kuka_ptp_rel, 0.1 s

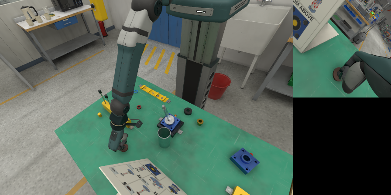R joints -6 97 51 7 0, 675 85 15, -20 -2 -98, 97 11 -20, 0, tips 21 44 80, 17 48 125, 6 43 74. Torso joints 937. Base. Camera 751 415 645, -43 -54 -72, -70 70 -11

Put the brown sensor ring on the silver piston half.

PTP_REL {A1 -0.74, A2 0.21, A3 -0.50, A4 0.30, A5 0.01}
